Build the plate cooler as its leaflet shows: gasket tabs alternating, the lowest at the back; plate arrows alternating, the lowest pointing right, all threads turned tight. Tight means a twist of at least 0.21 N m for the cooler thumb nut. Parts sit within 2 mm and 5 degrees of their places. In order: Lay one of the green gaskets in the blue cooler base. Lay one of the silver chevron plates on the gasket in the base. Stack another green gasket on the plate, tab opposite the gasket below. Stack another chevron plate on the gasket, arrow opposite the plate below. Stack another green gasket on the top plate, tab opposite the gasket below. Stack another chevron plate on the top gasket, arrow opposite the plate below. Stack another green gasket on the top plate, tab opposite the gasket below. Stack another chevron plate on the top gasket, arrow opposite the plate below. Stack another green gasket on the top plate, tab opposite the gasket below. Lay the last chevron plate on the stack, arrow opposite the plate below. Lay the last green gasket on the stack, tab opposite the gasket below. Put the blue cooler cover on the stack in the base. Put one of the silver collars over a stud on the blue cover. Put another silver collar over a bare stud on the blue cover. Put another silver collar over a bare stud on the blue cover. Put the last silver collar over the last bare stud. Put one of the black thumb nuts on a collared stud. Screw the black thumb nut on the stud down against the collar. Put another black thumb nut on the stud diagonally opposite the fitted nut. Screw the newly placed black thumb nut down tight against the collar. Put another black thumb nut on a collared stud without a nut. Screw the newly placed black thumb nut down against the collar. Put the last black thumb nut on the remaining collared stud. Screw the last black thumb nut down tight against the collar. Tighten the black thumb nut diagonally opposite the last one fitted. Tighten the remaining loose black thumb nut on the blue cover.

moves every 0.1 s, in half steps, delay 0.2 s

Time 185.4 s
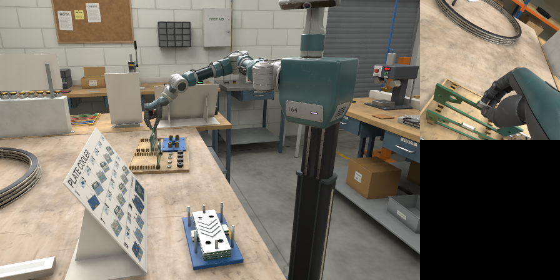C518 R441589571496599485400495495000t515540624i524554625m506554626r490541558l479539553e539524615

Rr499501499l500501499
R502496496
R503484492501500499500
R506470483500500494500
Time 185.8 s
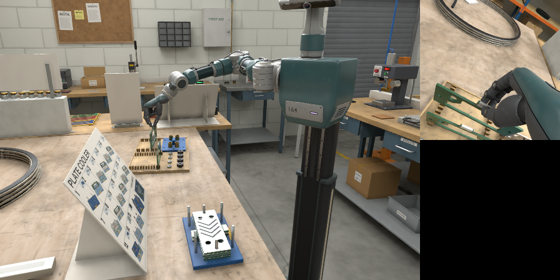C518 R440588571495599484400495495000t515540624i524554625m506554626r490542556l478541552e540524615

R514470451502498484500
R524478420504498475500
R530488398504496469500
R533494389505496468500e423504476
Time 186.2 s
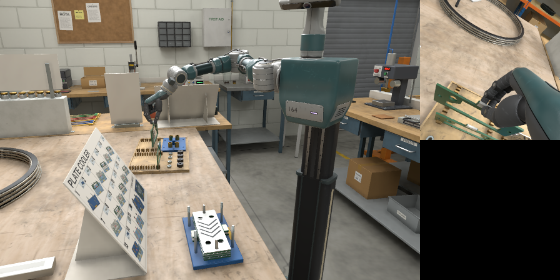C518 R443583565503599485400502494000t515540624i524554625m506554626r490542556l478541551e538522615

R535500388505496468500
R533502389504498469500
R535506391504498469500
R536510389504496469500
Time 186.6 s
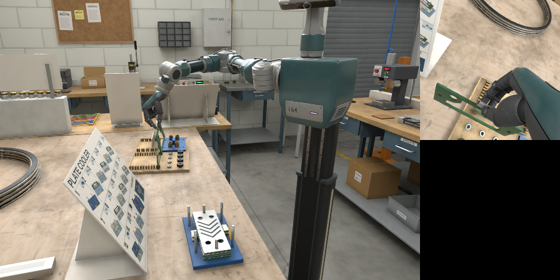C518 R450582543525596489403524493000t515540624i524554625m506554626r490542556l478541551e523522610

R536514389502496470500
R535516391504498472500
R535518394504498472500
R536520392504496472500t501517494m499489494l500501500
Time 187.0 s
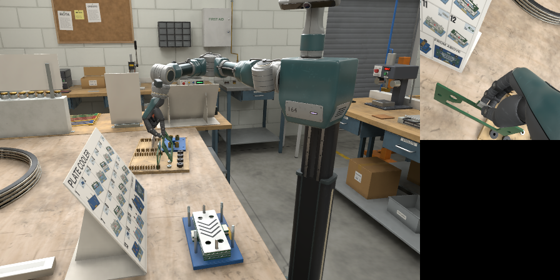C518 R457584521545589492411544492000t515540624i524554625m506554626r490542556l478541551e504526599

R537522394504496472500
R537522394502498473500
R537522397502498473500e445530409
R537524397502498473500e451526404
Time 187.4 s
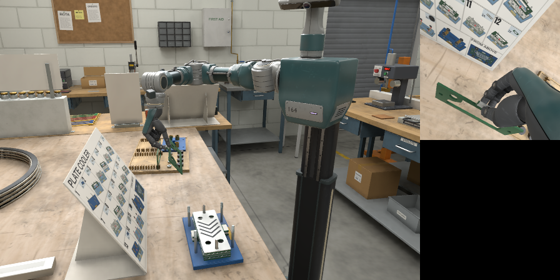C518 R465589499562579496421561492000t515540625i524554625m507553625r490542556l478542551e488533582

R537526394504498472500
R537528394504498472500
R537530397504498472500
R537528397502498473500
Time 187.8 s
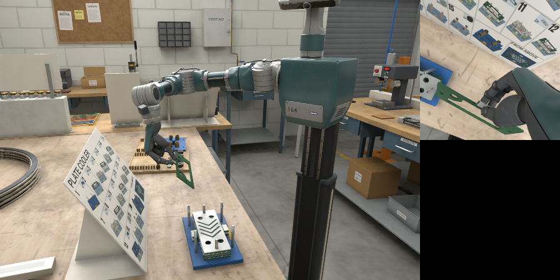C518 R472593477576565499435576493000t515540625i524554625m507553625r490542556l478542551e477539562

R539530398502498470500
R537530397502496470500
R537532397502496470500e507532379
R537530397502498470500
